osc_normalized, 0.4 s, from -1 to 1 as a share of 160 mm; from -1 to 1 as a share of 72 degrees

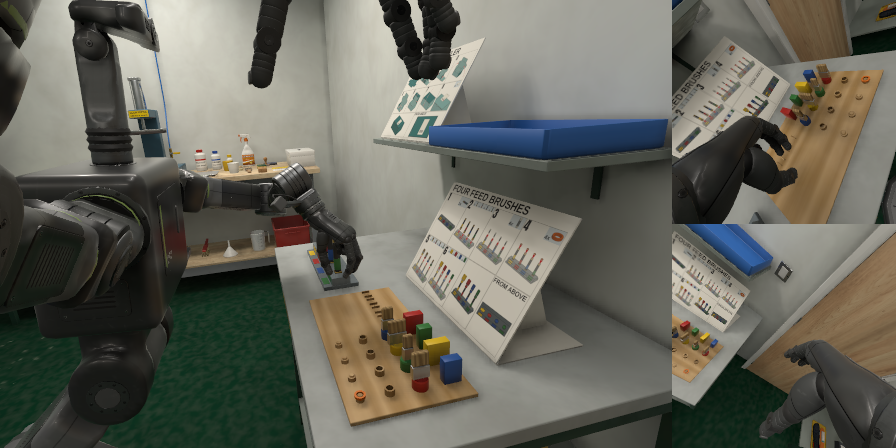R 325 -424 497, 1 0 -100, 100 -1 1, 96, tips 15 -12 123, 21 106 124, 4 106 125, -13 107 122, -28 104 102. L 404 54 130, -2 0 -100, -84 55 1, 26, tips 15 -26 125, 23 -68 125, 6 -68 125, -10 -40 66, -21 -39 60. Base. Camera 255 -701 462, 19 94 -28, 97 -22 -7

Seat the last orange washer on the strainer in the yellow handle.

[0.000, 0.000, 0.000, 0.000, 0.000, 0.000, -1.00, 0.000, 0.000, 0.000, 0.000, 0.000, 0.000, 0.000, 0.000, 0.000, 0.000, 0.000, 0.000, 0.000, 0.000, 0.000, -0.058, -0.574, -0.145, -0.001, -0.005, -0.034, 0.46, 0.000, 0.000, 0.000, 0.000, 0.000, 0.000, 0.000, 0.000, 0.000, 0.000, 0.000, 0.000, 0.000, 0.000, 0.000, 0.000, 0.000, 0.000]
